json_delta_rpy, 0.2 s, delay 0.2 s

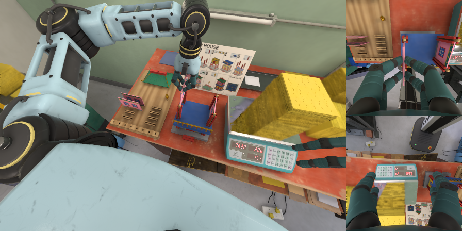R 302 -282 1196, 0 0 -100, -21 98 0, 112, tips 19 -66 131, 19 66 131, -19 66 131, -19 -66 131. L 434 131 1133, 0 3 -100, 14 -99 -3, 0, tips 19 5 130, 19 -8 131, -19 -8 130, -19 6 130. Base. Head 25 60. Camera 113 27 1472, 45 21 -87, 43 -91 0

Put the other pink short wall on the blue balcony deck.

{"left": {"position": {"x": -0.5, "y": 0.6, "z": -23.4}}}
